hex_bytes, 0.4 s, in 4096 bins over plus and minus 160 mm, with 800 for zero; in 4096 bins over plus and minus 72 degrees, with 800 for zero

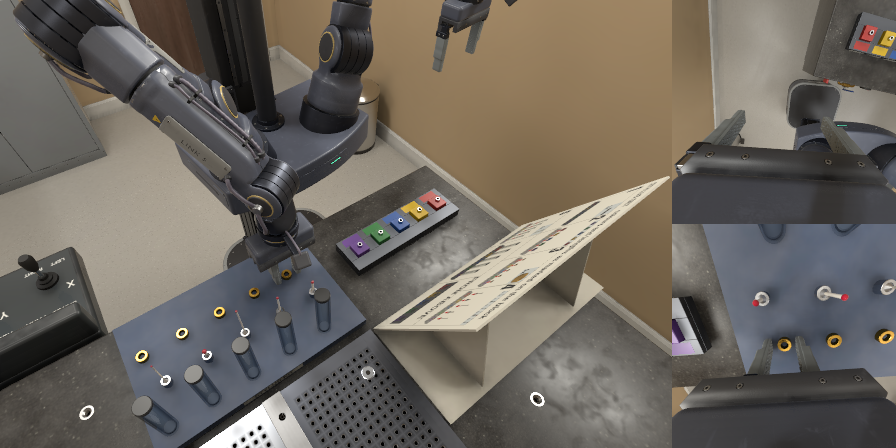R -98 632 412, 0 100 0, -82 0 -58, 33. L 264 425 848, 0 100 0, -74 0 -67, 110. Base. Camera 664, 0 77 64, 100 0 0

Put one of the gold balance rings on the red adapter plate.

800800800800800800FFF800800800800800800000800800800
